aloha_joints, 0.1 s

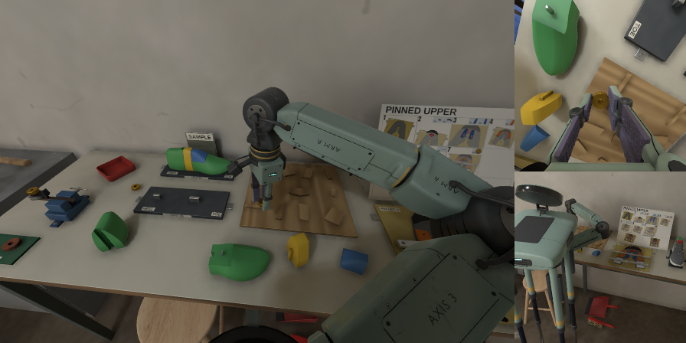R joints 69 104 -69 121 -67 99 -53, 602 -36 99, 0 1 -100, 94 33 1, 26. Torso joints 569. Base. Camera 242 -4 490, 77 -3 -63, -4 -100 0
[1.212, 1.821, -1.203, 2.112, -1.163, 1.736, -0.928, 0.22, 0.569, 0.000, 0.000, 0.000]

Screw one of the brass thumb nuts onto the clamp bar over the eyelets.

[1.374, 1.818, -1.213, 2.085, -1.175, 1.743, -1.150, 0.10, 0.570, 0.000, 0.000, 0.000]
